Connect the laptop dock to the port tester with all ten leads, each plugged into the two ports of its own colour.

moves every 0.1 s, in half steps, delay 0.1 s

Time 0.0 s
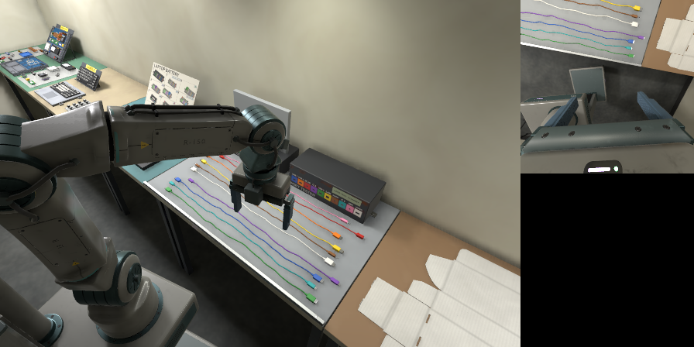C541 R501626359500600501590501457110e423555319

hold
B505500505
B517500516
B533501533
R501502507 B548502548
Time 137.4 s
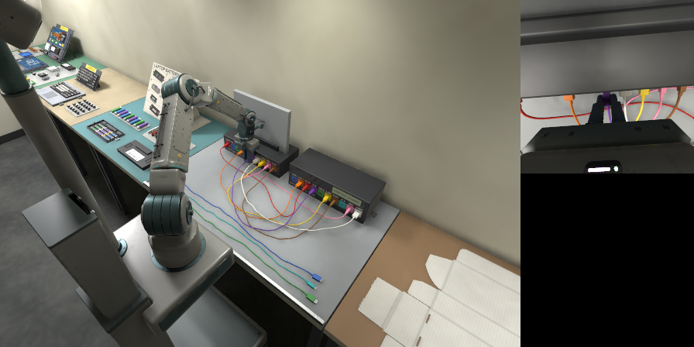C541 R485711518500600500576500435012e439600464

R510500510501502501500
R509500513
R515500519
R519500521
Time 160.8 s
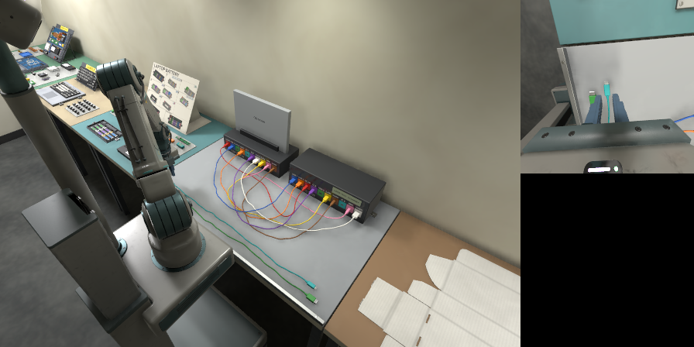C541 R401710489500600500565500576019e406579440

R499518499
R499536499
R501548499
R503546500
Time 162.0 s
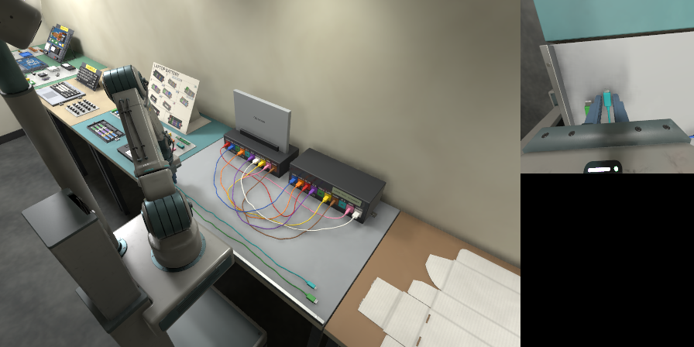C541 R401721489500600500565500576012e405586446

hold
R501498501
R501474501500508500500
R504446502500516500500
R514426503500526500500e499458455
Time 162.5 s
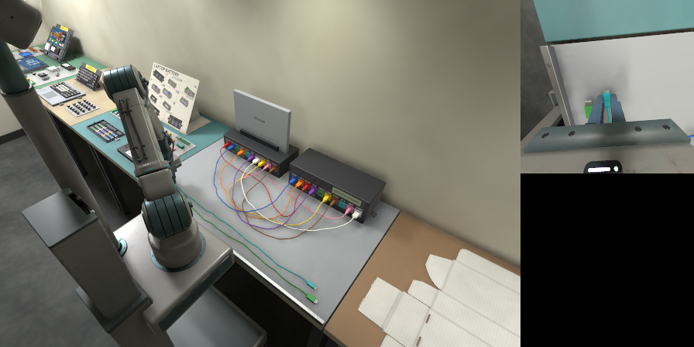C541 R401718489500600500568500573012e406583443

R527424508499536499500
R545438519499540499500
R563456526500540500500
R577476530500540500500
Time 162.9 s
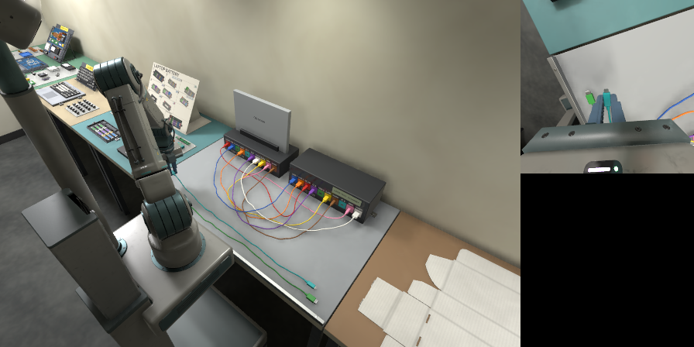C541 R407704492500600500584500555012e408577437

R581488531500542500500
R581496531500542500500
R579500533500540500500
R581500531501540499500
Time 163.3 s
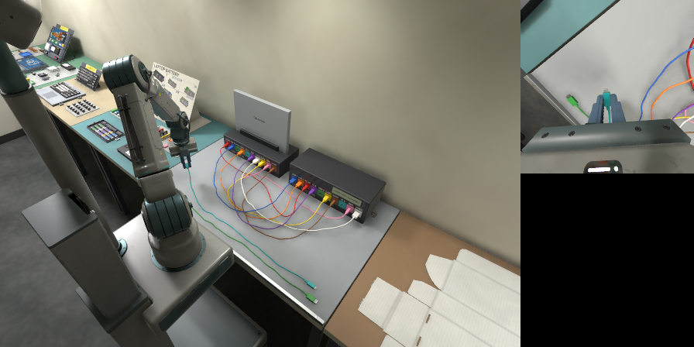C541 R423702498500600500596500528012e414578442

R581500531501540499500
R581500531500540500500e519522529
R581502531500540500500
R579500533500540500500
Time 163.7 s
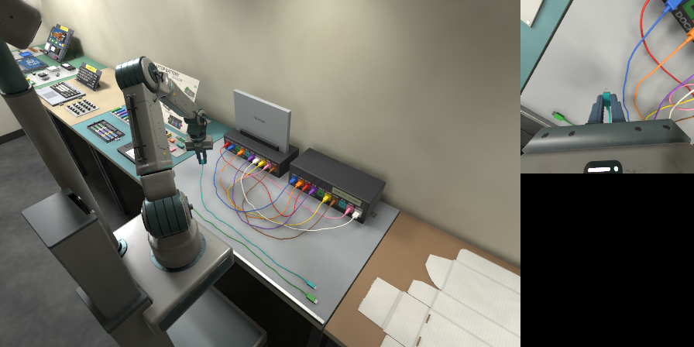C541 R440702505500600500600500500012e418582448

R581498531501540499500
R581500531500540500500
R579502533500542500500
R579502533500542500500
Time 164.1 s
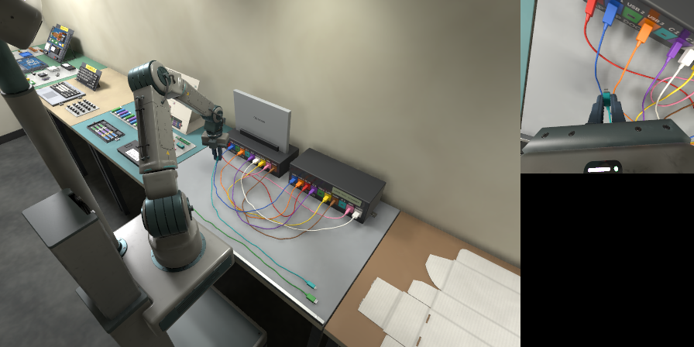C541 R456702512500600500596500472012e425588454

R579504533501540499500
R577516533501540499500
R570528531500538500500
R553538527500532500500e523554536
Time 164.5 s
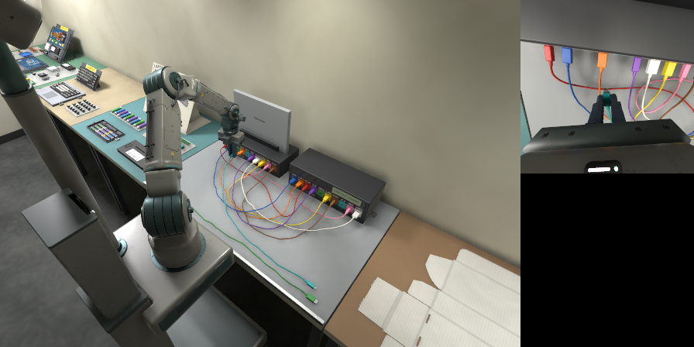C541 R472704519500600500584500445012e432596461

R536540521501522499500
R519530515501510499500
R510512510
R505500506
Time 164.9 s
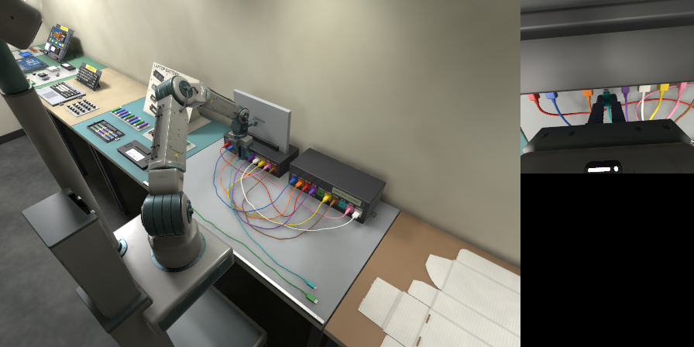C541 R479711523500600500576500435012e434603466

R501498501500500500500
hold
hold
R504500504
R508500509503502500500
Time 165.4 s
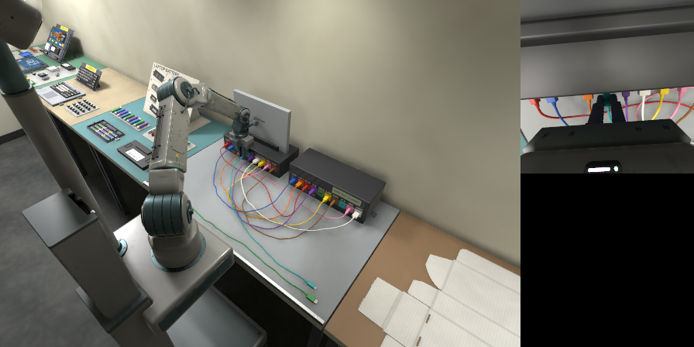C541 R479711523500600500576500435012e435604466

R511502512
R511500512
R513500517
R518498522
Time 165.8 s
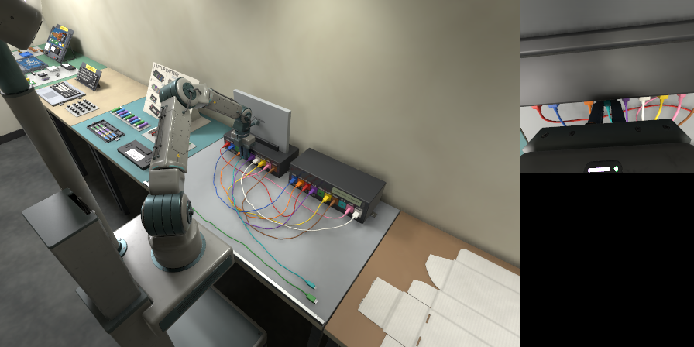C541 R481711526500600501575501434012e436605467

R519500523
hold
R507500507
R499500499
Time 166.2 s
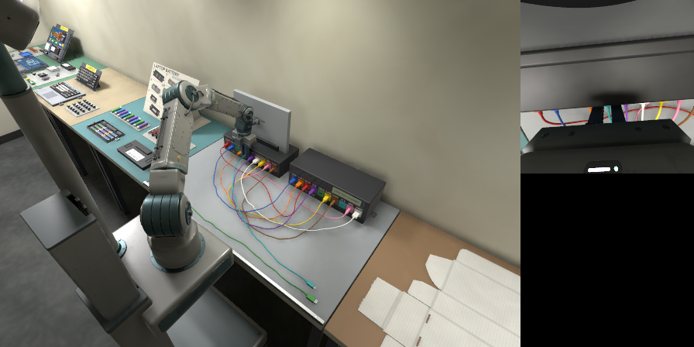C541 R482711527499600499575500434012e438607467

R497500497
hold
hold
R499500499500500500510
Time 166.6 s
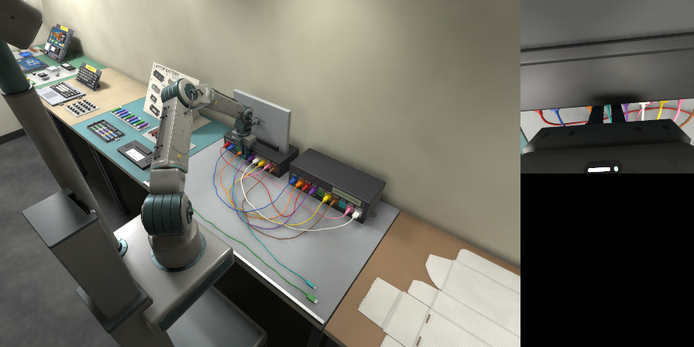C541 R482711527500600502575501434012e437605467

R499500499500500500506
hold
hold
R500494497
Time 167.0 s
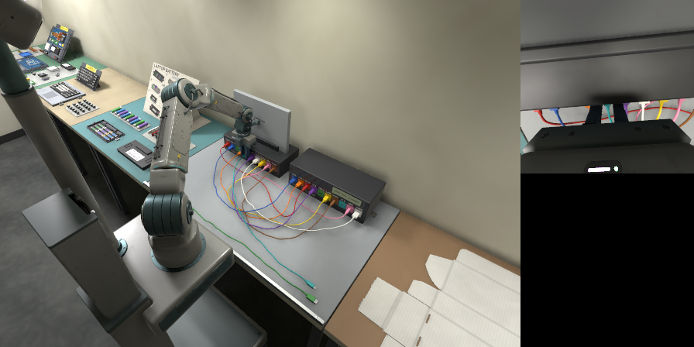C541 R481711526500600502575501434018e437605467

R498472489500504500500
R500448473500510500500
R511450444500518500500e486448470
R527468415500524500503e493446466
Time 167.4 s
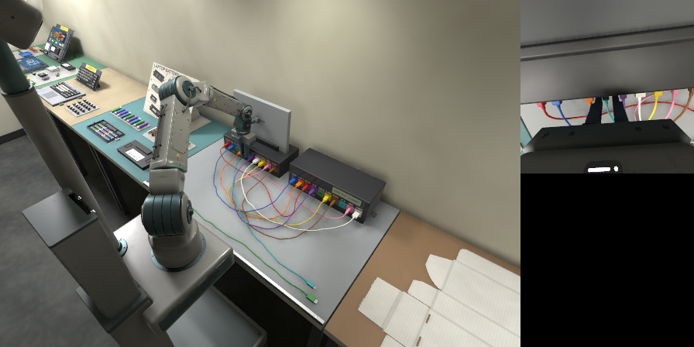C541 R481704523500600502572501431018e435598462

R538488397500528500500e504450466
R542496393500530500500e513454467
R541500391499530501500e517462471
R542500393499530501500
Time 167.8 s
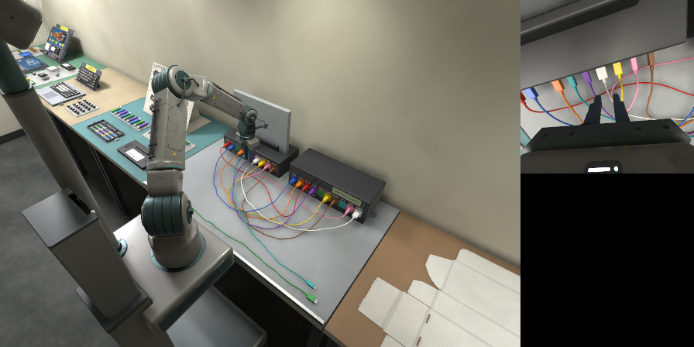C541 R489702502500600502557501418021e437588456

R541500394499530501500
R541502394500530500500
R541502394499530499500
R542500393499530499500
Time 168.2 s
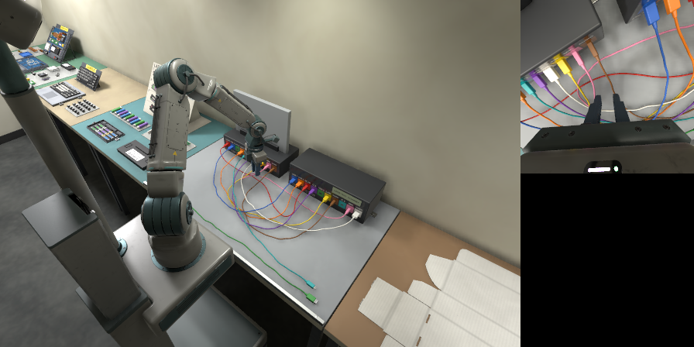C541 R497702481500600502538502408021e443582450

R542500393499530501500e533480477
R542502393499530501500e536484477
R541502394500528500500e539486477
R539500393500528500500
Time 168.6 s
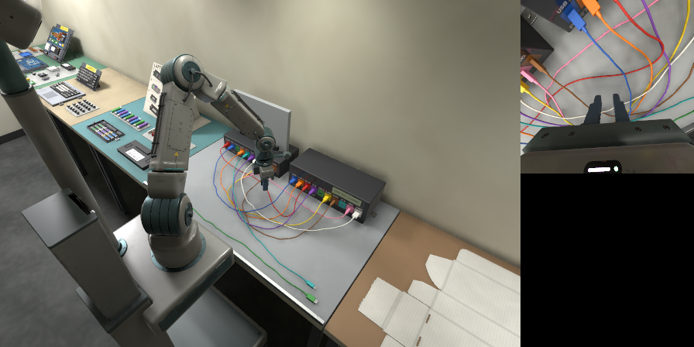C541 R506703459500600501518501402021e451578444

R541500391500530500500
R541502394499530501500
R541502394497530500500
R541500394497530500500
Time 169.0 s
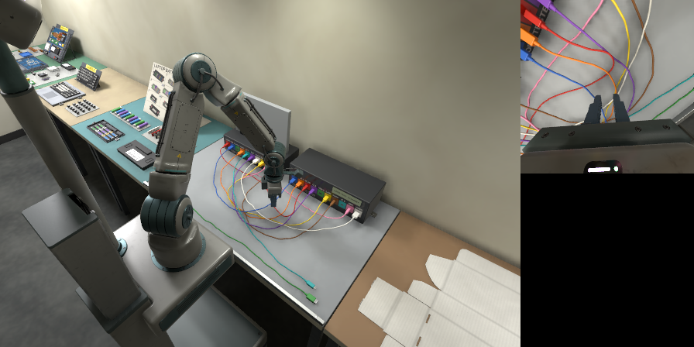C541 R515703437500600501497501400021e461576439

R541500394500530500500e556502475
R542502393500530500500e558506474
R542502393500528500500e560510474
R539502393499528501500e561512471
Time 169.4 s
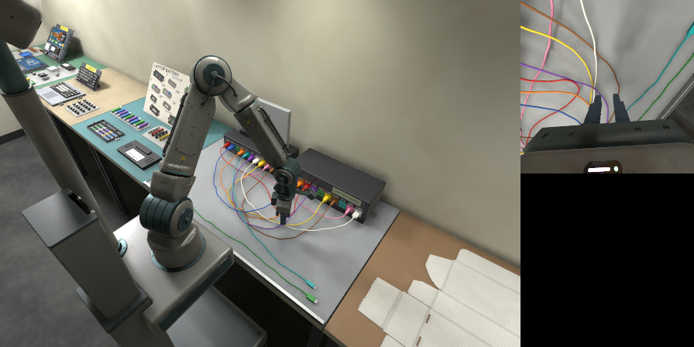C541 R523703415500600501476501403021e473577433

R541500394499530501500e562512470
R541502394499530499500e563516468
R541502394499530499500
R539502393500530500500
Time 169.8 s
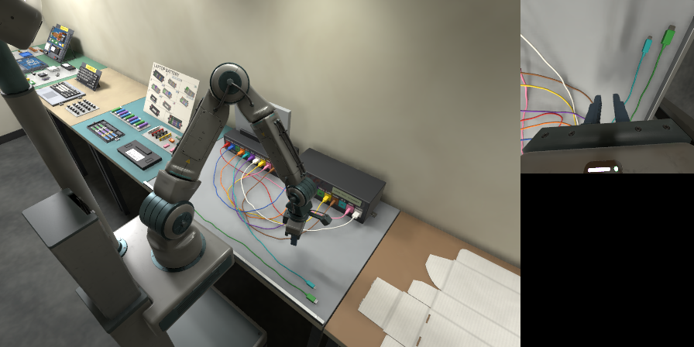C541 R532704394500600501457501410021e486580427

R541508394499530501500
R539518401500528500500
R527532429500522500500
R516538458499516499500
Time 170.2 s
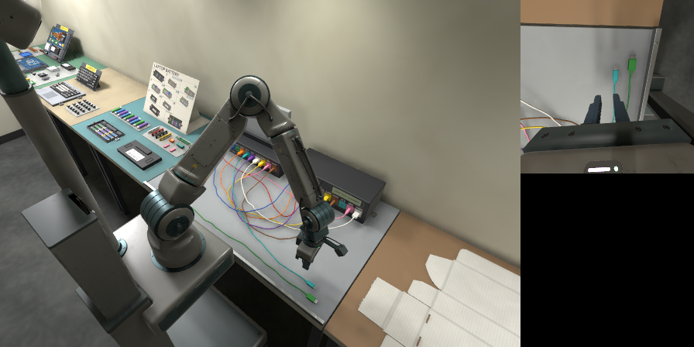C541 R540706373500600501439500421021e500586418

R506528483499510499500
hold
hold
hold
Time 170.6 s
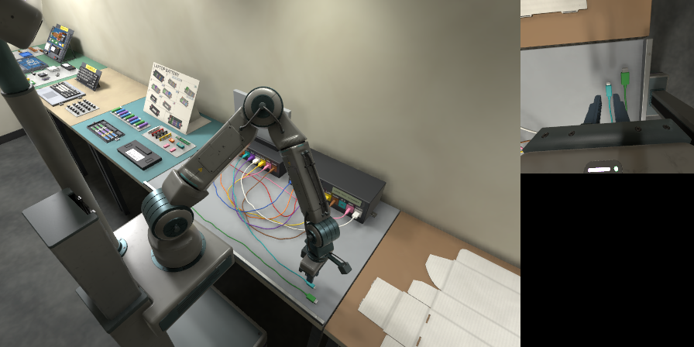C541 R541711369500600500435500424021e503589417

hold
hold
R499516499500502500500e510516505
R496536498500504500500e521526502
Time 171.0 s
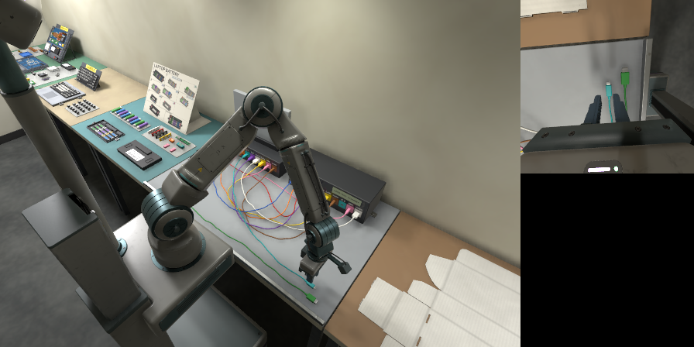C541 R541712369501600500434501425021e504590417

R496548498e527530497
R497548497e527526491
R499536499e520522492
R500522500e512514495
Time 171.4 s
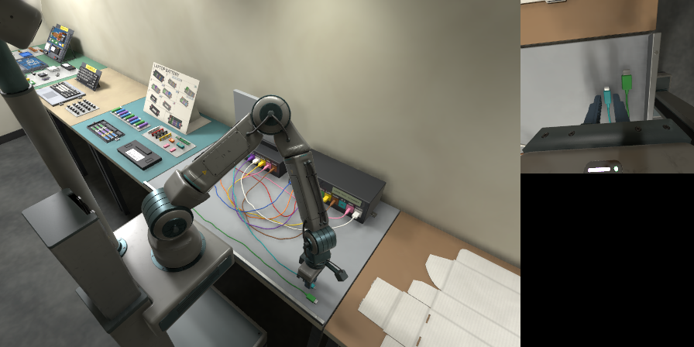C541 R541721369500600500433500425021e509595416

R501508501e503506497
Re501504499
hold
R500504500499500501479
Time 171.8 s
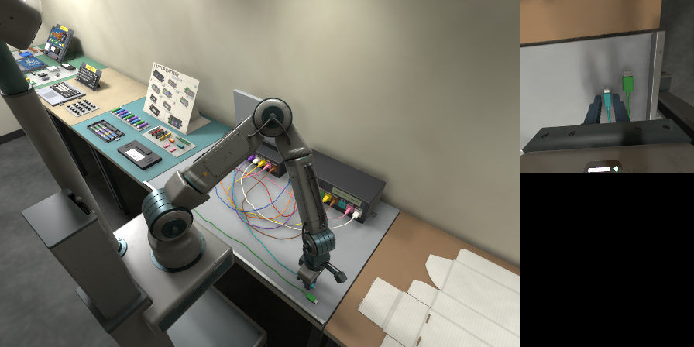C541 R541721369501600500433501425021e509596416

hold
hold
hold
R500490500500496500500
R500462500500490500500
